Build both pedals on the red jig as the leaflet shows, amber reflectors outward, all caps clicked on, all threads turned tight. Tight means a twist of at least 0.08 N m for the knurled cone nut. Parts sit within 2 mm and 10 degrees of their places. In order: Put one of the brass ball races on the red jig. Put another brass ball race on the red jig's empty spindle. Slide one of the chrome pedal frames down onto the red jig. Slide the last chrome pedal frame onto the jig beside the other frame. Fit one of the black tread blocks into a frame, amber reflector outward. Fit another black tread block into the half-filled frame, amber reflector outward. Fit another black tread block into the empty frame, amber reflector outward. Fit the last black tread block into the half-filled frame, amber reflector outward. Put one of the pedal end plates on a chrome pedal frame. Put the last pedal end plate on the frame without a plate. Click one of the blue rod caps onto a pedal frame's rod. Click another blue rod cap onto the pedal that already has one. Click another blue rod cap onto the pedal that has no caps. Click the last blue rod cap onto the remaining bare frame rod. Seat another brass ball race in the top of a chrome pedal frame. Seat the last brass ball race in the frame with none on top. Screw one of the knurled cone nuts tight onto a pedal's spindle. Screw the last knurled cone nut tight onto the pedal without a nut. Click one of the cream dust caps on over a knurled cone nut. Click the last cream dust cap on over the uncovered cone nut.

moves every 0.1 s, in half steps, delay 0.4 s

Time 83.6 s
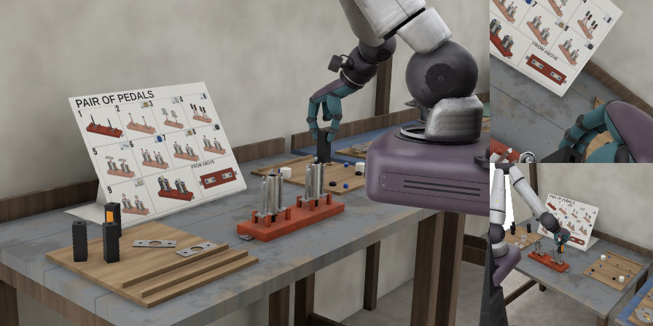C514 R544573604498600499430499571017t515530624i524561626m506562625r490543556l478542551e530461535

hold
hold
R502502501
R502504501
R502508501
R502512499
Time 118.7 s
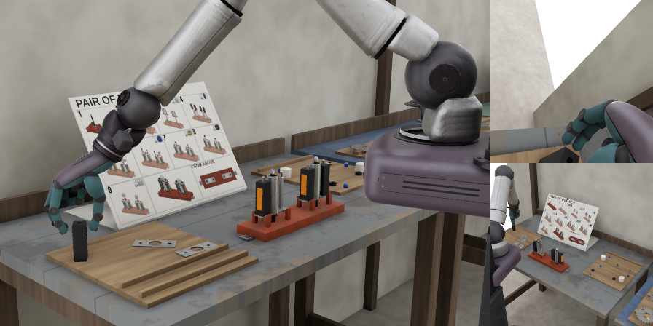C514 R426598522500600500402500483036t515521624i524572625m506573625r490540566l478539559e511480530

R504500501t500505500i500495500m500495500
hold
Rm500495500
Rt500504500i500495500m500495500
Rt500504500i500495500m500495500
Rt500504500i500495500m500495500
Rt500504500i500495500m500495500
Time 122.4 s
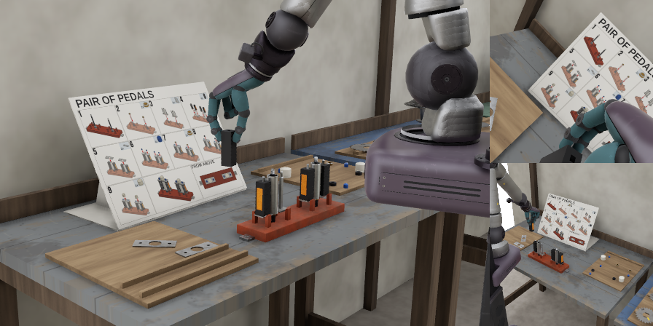C514 R494564561500600500414500551017t515530624i524562625m507562625r490542556l478542551e566444520

R546510528
R528512517e505498518
R523514513500502500500e501498519
R523514513e492496519
R525516514500504500500
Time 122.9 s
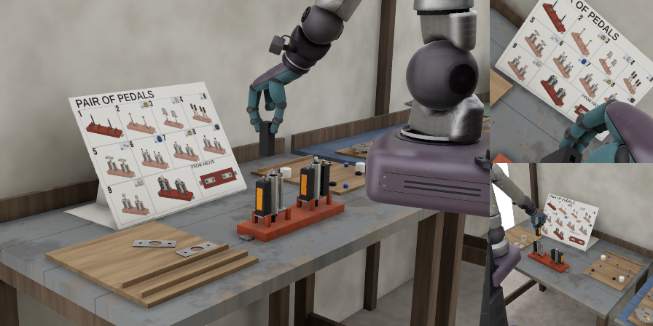C514 R513562572500600500424500565017t515530624i524562625m507562625r490542556l478542551e576442517

R521520513
R514524508
R508526507
R505520506e462504503
R503512503e478504504
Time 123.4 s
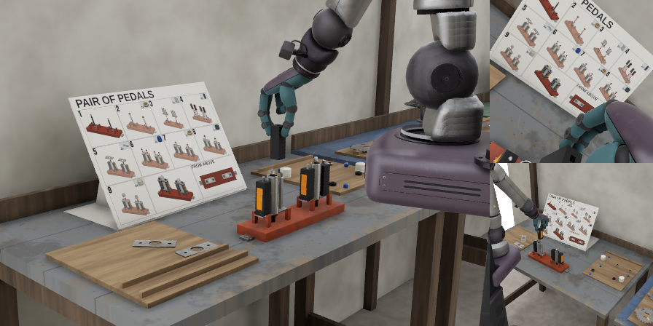C514 R517564574500600500425500567017t515530624i524562625m507562625r490542556l478542551e577442520

hold
hold
hold
hold
R502502501502502501500
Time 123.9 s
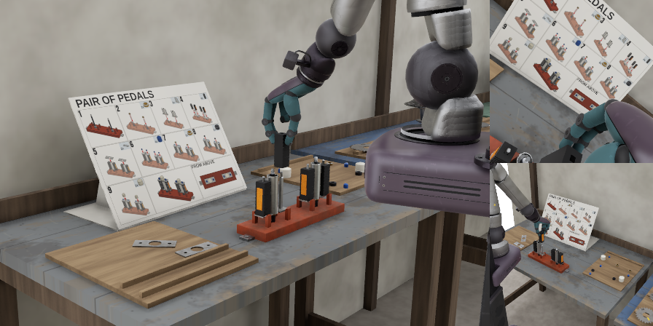C514 R519569576500600500426500567017t515530624i524562625m507562625r490542556l478542551e569443521

R502506501502504501500
R502508501502504501500
R501508502
R501508502
R502508501
R502508499
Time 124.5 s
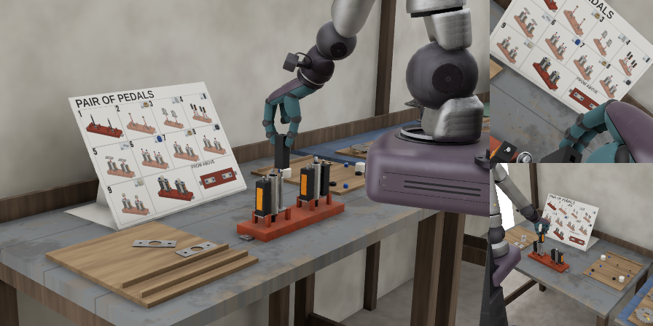C514 R519570576500600500427500568017t515530624i524562625m507562625r490542556l478542551e568443520

R502508499
R502508501
R502506501
R502504501
hold
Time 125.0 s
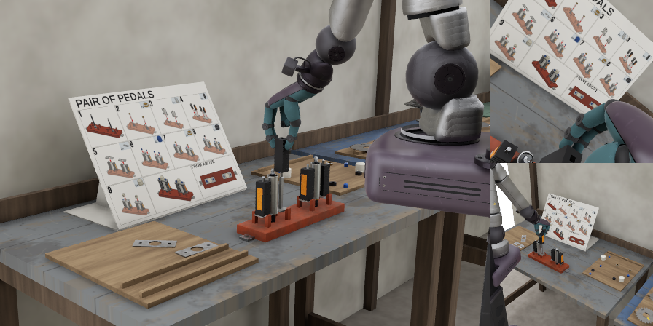C514 R519571576500600501428499569017t515530624i524562625m507562625r490542556l478542551e563444520

hold
hold
hold
hold
R500500500
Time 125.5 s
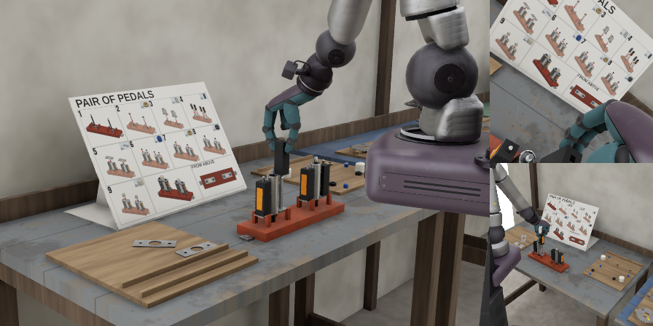C514 R519573576500600501428499569017t515530624i524562625m507562625r490542556l478542551e561445520

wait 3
R502504501
R502506501
R502512501
R502516501
R502524499
R502536499
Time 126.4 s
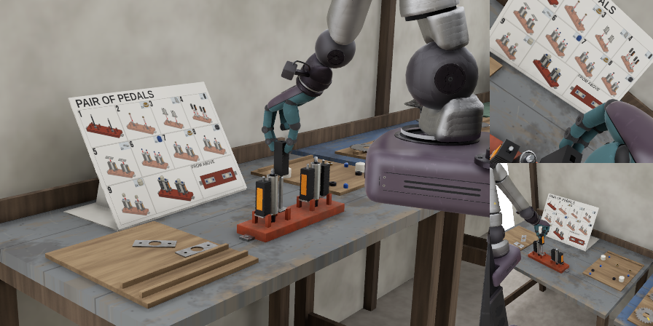C514 R519573576500600501427499569017t515530624i524562625m507562625r490542556l478542551e560445520

R502552501e405540511
R502562501
R502562501
R502554501
R502540501
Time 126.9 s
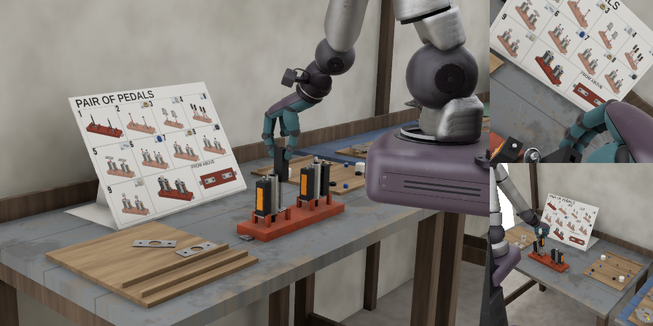C514 R519576576500600501428499569017t515530624i524562625m507562625r490542556l478542551e552448520

R504528501499502502500t502515496i500494498m499493497r499501500
R504518501
R502512501
R502506501500500500500
hold
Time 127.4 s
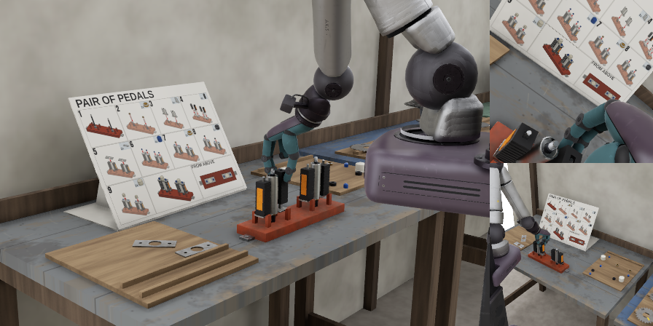C514 R519588576500600501428499569017t515530624i524562625m507562625r490542556l478542551e531459522

R502500499
hold
hold
hold
Rt501507498i499497499m500496499
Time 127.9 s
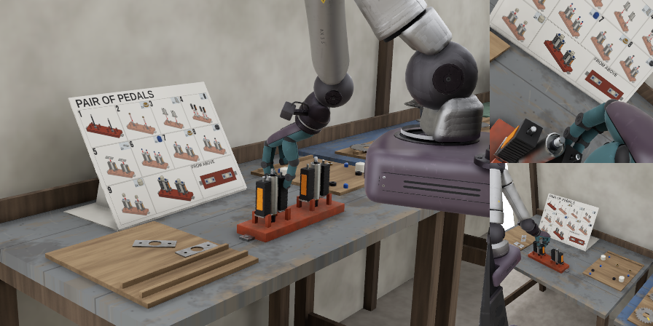C514 R519592576499600501428499569017t516530624i525562625m506562625r490543556l478542551e527462523

R502498501t499500500i500499500m500499500
R502494501t500498500i500502500m500502500
R502492501t500496500i500504500m500504500
R502488501t500492500i500509500m500510500r500499502l500499501
R502484501t500493500r501497503l501497503
R502478501t500496500i499505500r500498506l501498505
R504474499i499502500
R504468499r500500503l500500502
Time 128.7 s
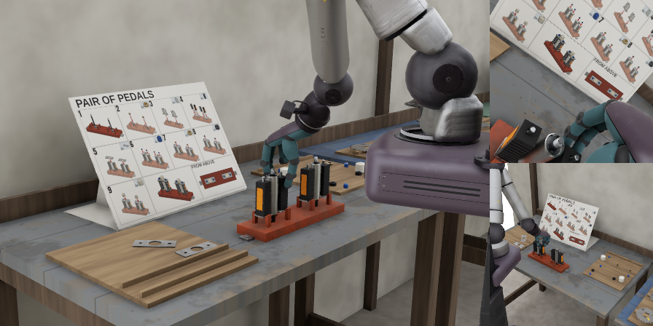C514 R519591576500600501428499569022t515527624i525564625m506564625r490543556l478542551e528461523

R504466499r500500502l500500502
R502468501r500500502
R502476501r500500502
R502484501r500500502l501500502
Rr500500502
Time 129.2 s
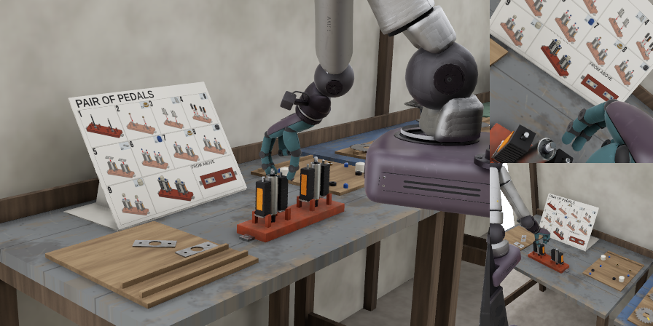C514 R519586576499600501428499569036t515521624i524572625m506573625r490540562l478539556e534456521

Rr500500502
Rl500500501
hold
hold
Rt500499500i500502500m500499500
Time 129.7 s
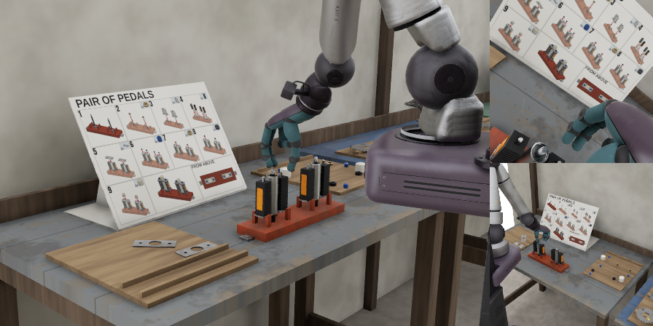C514 R519582576500600501428499569036t515521624i524572625m506573625r490540565l479539559e542452520

R502500501t500492501i499510502m499490494
Rt500481502i496522502m498478479
Rt500472500i495528499m499472459
Rt500475497i494523496m501481460
Ri495512497m501493475
Rm501500488
hold
Rt500499500m500500496
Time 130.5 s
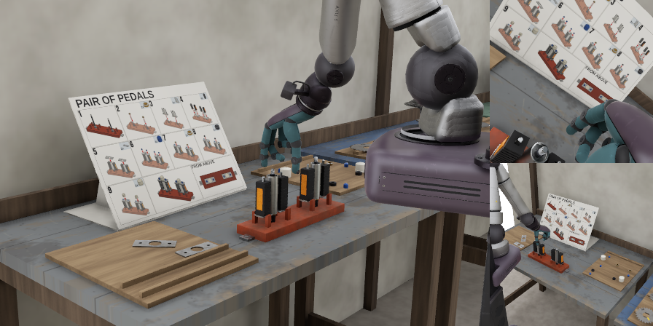C514 R519582576500600501428499569053t515503626i520593627m505550603r490540566l479539559e542452520

hold
Rm500500499
hold
hold
hold
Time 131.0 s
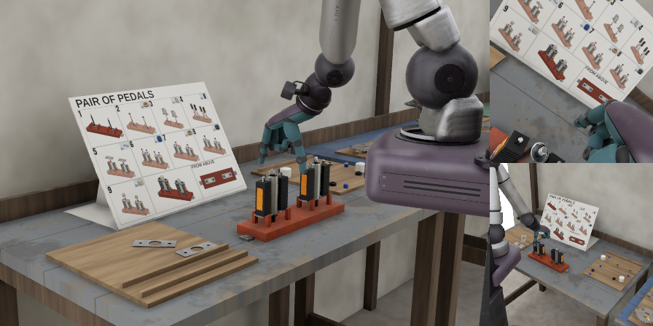C514 R519582576500600501428499569071t515488623i516603625m506543575r490540566l479539559e542452520

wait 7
R497492497t500510502i499495501e516492501
R490486493t500516501i499488501
R470488483500504500500t500515499i500488500
R448498472500510500500t500511494i500493499e478512441
R423516458500522500500t500510488i500492489e436542398
R403530448500534500500t501511484i501489482e415568364
R394542441500542500500t501510488i501490484e417586352
R392546441500546500500t500505493i500498493e432590363
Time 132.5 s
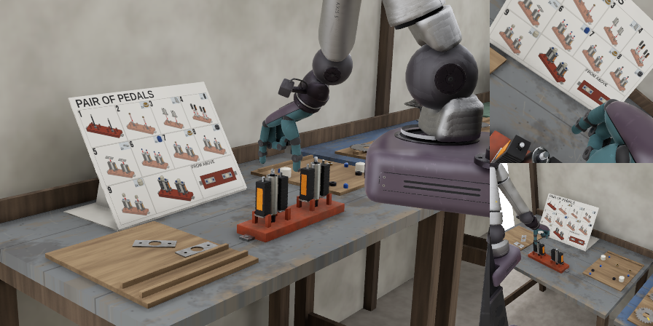C514 R517581575499600501428499570050t515502624i515591626m506543574r490540566l479539559e545450519

R396552442500548500500t500501499i500500499
R398552445502550501500t500503499i501495498m500500499r500500499
R398556443499550502500t500501500i500497499m500500501r500499500e456562464
R398556443499550502500t500507498i500495499m500500499r500500499l500500499e454552495
R398558443500548500500t500500499i500501500m500500501r500500501l501500500e447546524
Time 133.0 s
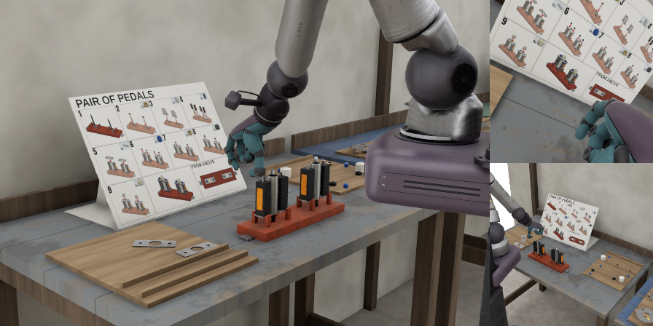C514 R498587564500600500446500584028t516517607i516578609m506543574r490540566l479539559e531463495

R399556445500548500500t500499500i500501500e441548539
R408554450500540500500l500500501e443548546
R421548456499530502500e448546547
R441536468499518502500e460536542
R461526478e470524537
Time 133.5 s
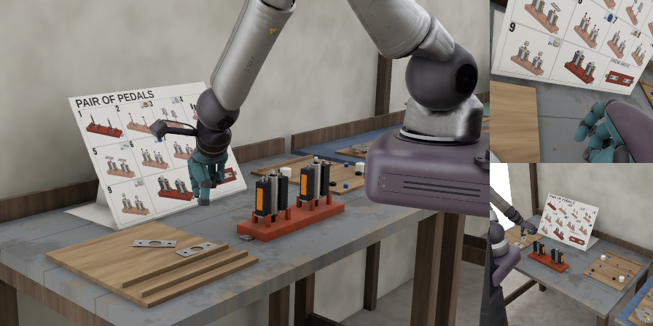C514 R478598553500600500476500597023t516521606i516574608m506543574r490540566l478539559e521477487

R477518487e481516530
R488512492e487510521
R494506498
R498502499
hold
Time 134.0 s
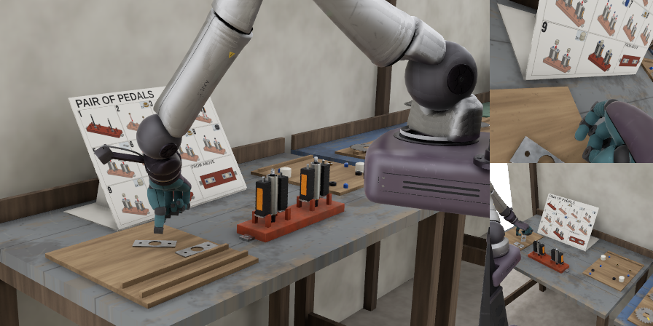C514 R460608543500600500500500600026t516519607i516576608m506543575r490540567l478539560e511485496

hold
hold
R502510501500502500500
R502522501e487518509
R502530501e483522514
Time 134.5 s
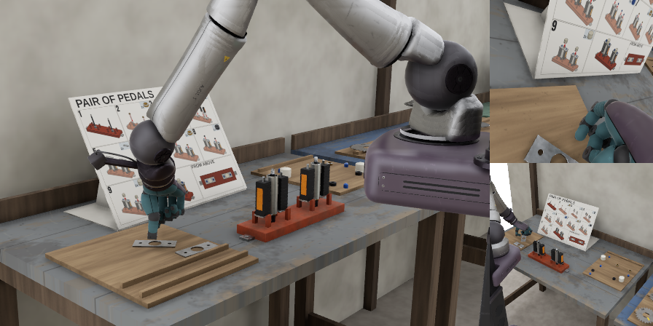C514 R458610542500600500500500600026t516519607i516576608m506543575r490540567l478539560e509486498

R500528500e485520516
R502522501e489514516
R502514501e492510514
R502508501
hold
R502502501
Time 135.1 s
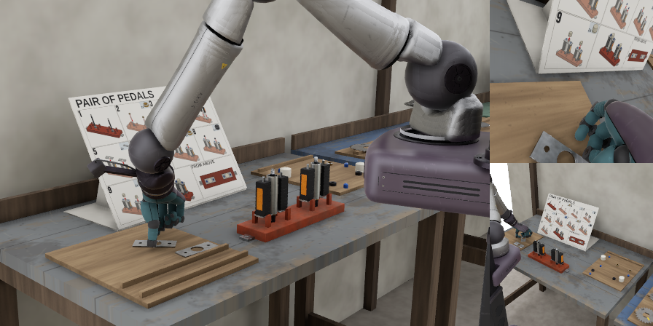C514 R457615542500600500501500600026t516519607i516576608m506543575r490540567l478539560e507489500

Ri500500501
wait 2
R502500501t501505500i501495501
R502498501
hold
Ri500495500
Ri500495500
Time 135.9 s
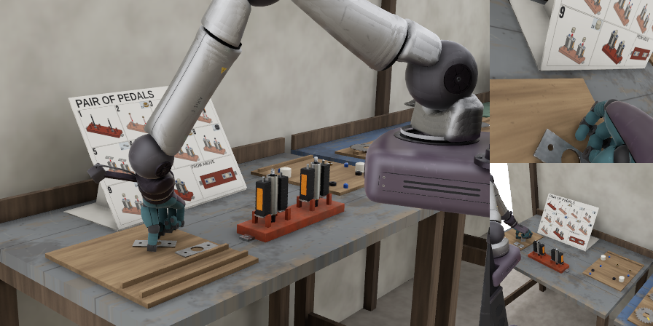C514 R458616542500600501501499600026t516519606i516576607m506543575r490540567l478539560e506490502

Rt499496500i500495500
Rt499495500i500495500
Ri500495500
Ri501495500
Ri501495500
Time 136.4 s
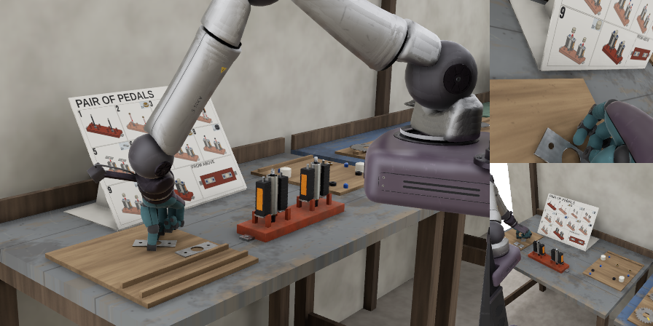C514 R457616542500600500501500600018t517524606i517569608m506543575r490540567l478539560e506490502

Ri500495500
Rt500502500i500499500r500500499
Rt500505499i500498498m500500498r500500498l501500498
R502498501t501506499i501497498m500500497r500500497
R502492501m500500497r500500497l501500497
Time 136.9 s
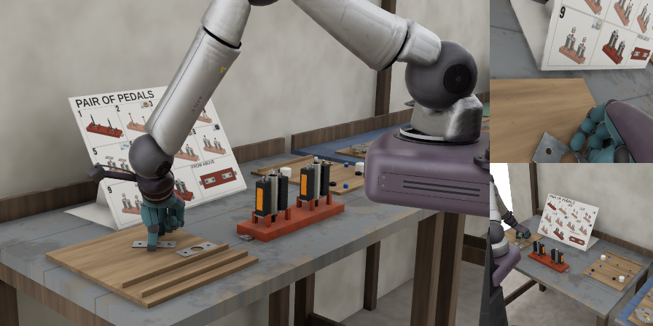C514 R457616542500600500501500600019t516519606i518562608m506543575r490540567l478539560e506490502

R504482501t500503498m500500497r500500497
R510466503t499502498i501494497m500500497r500500497l501500497
R519452508500498500500
R538438520500490500500m500500497r500500497l500500498
R560428530500480500500m500500497l500500498
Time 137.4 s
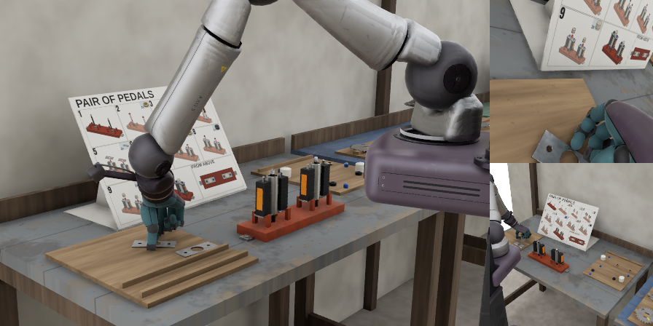C514 R457616542500600500501500600017t517521607i518564609m506543572r490540564l479539558e506490502

R578424540500468500500e565414498
R589426543500460500500m500500497r500501498l500501498e573414493
R595430547500454500500e577422485
R595436545500454500500e575434480
R586446540500460500500m500501498r499501499l500501499e564452475
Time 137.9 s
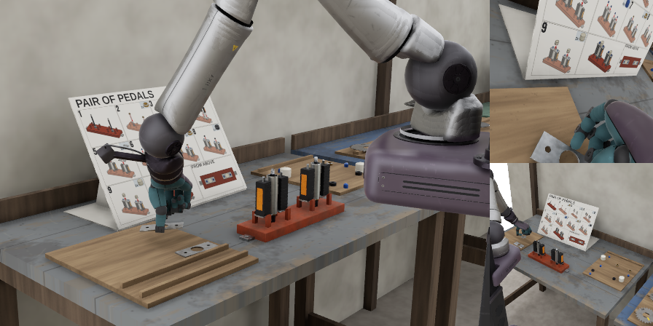C514 R461608544500600500498500600017t517521607i518563609m506544568r490540560l479539555e512480503

R574458532500466500500e548470464
R562466529499472498500e531496436
R561472526499474498500r500501499e512536389
R560468528500474500500e500570360
R562464529500472500500e493578375
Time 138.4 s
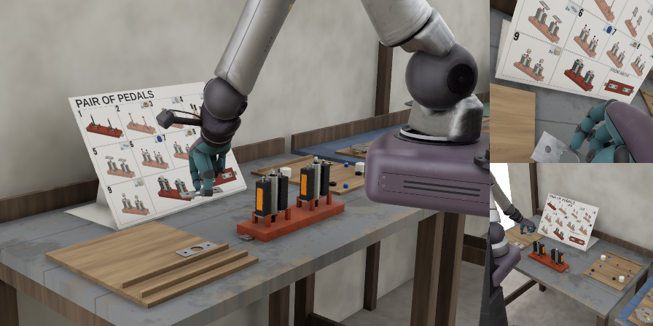C514 R481592554500600501466499594017t517521607i518563609m506544564r490541558l479540552e527464500

R566458532499470502500e489566417
R577456542499464502500e481544467
R590460548501462502500e467528507
R592474548501466502500
R580492538501476502500
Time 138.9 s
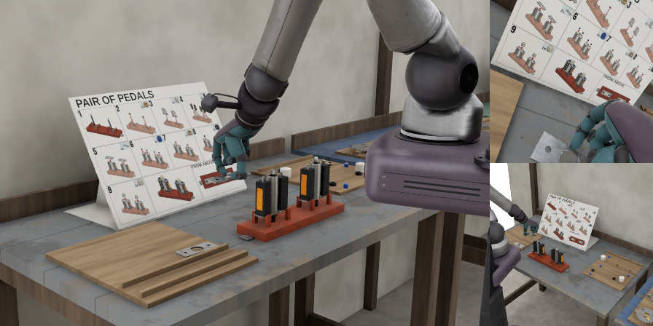C514 R494586560501600500447501585018t517521607i518563609m506545563r490542557l478541552e530471480

R557512527500486500500
R535522517
R517522507
R507518504
R504510501
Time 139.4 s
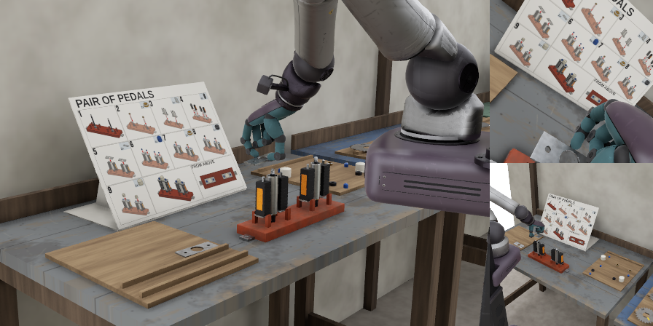C514 R509579568500600500430500571018t517521607i518563609m506545563r490542557l478541552e523478480

hold
hold
R502500501499498502500
R501506502493496508500
R500512506489494517500
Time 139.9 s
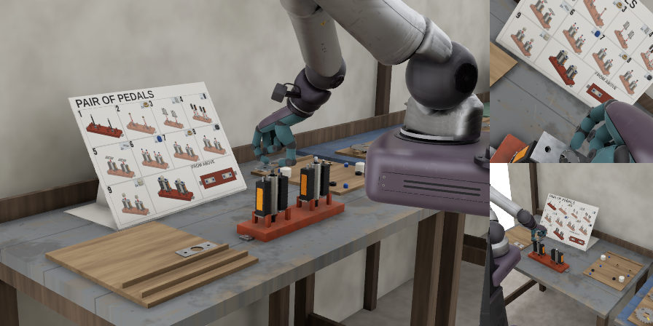C514 R515583571500600500427500568018t517521607i518563609m506545563r490542557l478541552e517483484

R500516506489494517500
R500516506
R502514501496498505500
R502510501
R504508501
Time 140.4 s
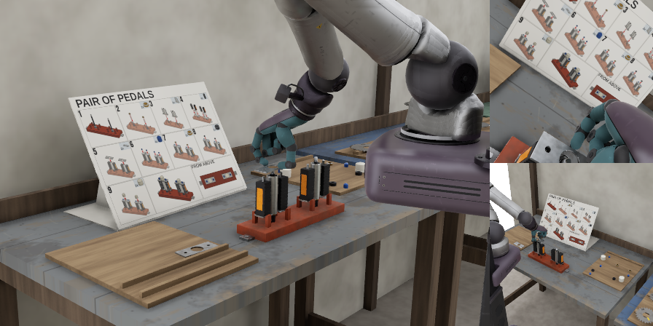C514 R514584571495600496425499567018t517521607i518563609m506545563r490542557l478541552e514483488

R501508502t498502499r500501500l500501500
R502508501
R502508501
R504508501
R504508501
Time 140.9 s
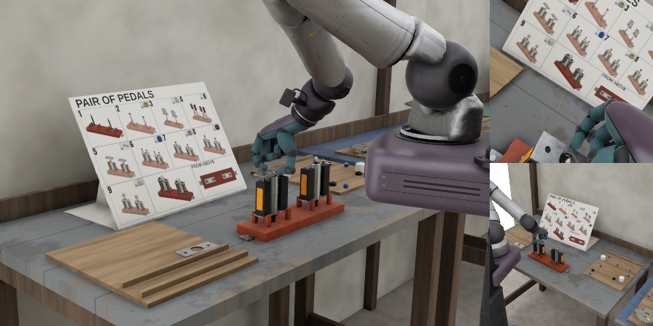C514 R514587571492599494425498566018t517521607i518563609m506545563r490542557l478541552e510486494

R504508501
R504510501
hold
R502506501
hold
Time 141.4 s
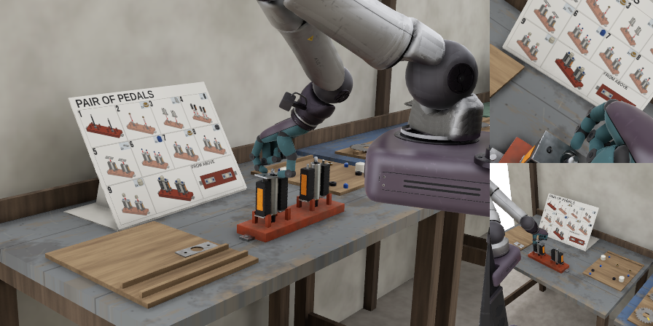C514 R514589571491599494425497566018t516521607i518563608m506545563r490543557l478542552e509488495

hold
Rt500501499i500497499
R502496501t501500500i500499500
R502494501t500498500i500502500
R504490501t498495500i500505499
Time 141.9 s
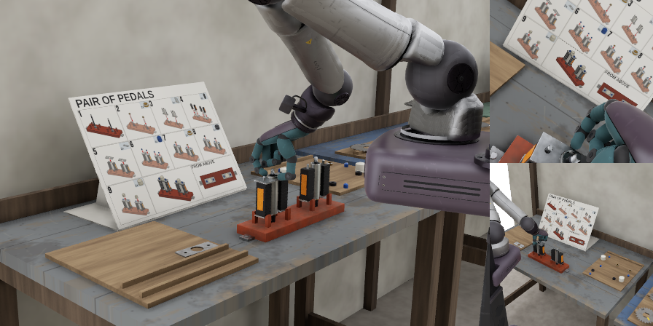C514 R514590571492599494425498566018t516521607i518563608m506545563r490543557l478542552e508489495

R504488501t499493501i499513499m500499503r500500502l500499501
R504486501t500498500i498510500m500500506r500498503l501497503
R502478501t501501499m500498507r500497504l500499503
R499472498500498500500t501503499m500500506r500499502l501498504
R484474483500494500500m500500505r500500502l501499505
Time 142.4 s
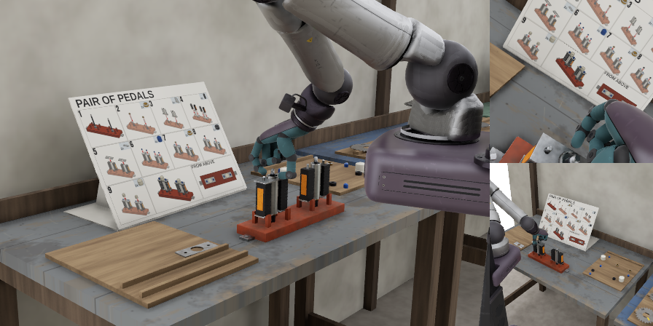C514 R514589571492599494425498566021t516519607i518565608m506545563r490543557l478542552e508489495

R468482468500486500500r500500502l501499504
R447500447502468499500m500500502
R431518431505448497500m500500501r500500502l500500501
R421534422506432495500r500500502l500500501
R416544419506422495500r500500502
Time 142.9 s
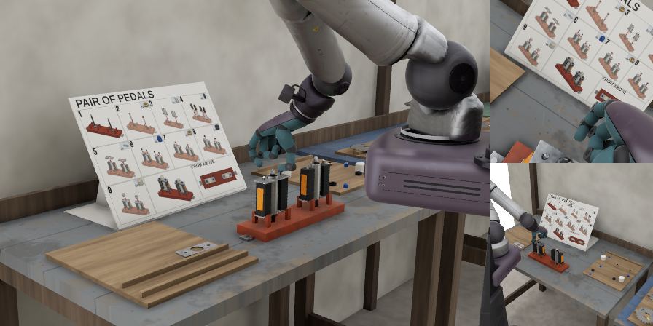C514 R512585569492599494423498564026t516518607i516575608m506544572r490541561l479539557e512484493

R416552417506418495500r500500502
R418556417507418498500r500500502
R421560420507420498500e480564477
R426562426506424500500e479566479
R439558438506440502500
